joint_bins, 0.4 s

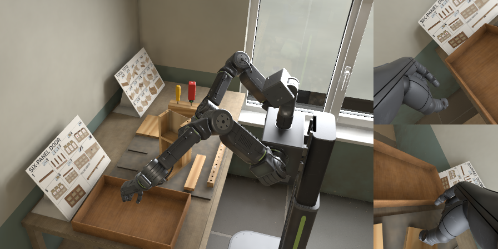R joints 132 17 -118 114 80 -38 63, 461 68 1060, 13 2 -99, 70 70 10, 35, tips 13 8 105, 13 75 107, 5 36 62, -8 34 55, -18 33 50. L joints 137 3 123 83 -106 -60 -78, 540 479 1111, 0 0 -100, -100 1 0, 14, tips 13 -21 104, 13 -58 105, 5 -37 62, -8 -34 56, -18 -32 50. Torso joints 682. Base. Camera 106 1340 2134, 21 -78 -58, -96 -27 2

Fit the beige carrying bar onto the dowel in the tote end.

106 105 132 131 96 84 211 134 128 128 128 128 126 128 128 128 128 128 128 128 127 128 128 128 128 128 128 128 128 128 44 128 128 128 128 128 128 128 128 128 128 128 128 128 128 128 127 128 128 128
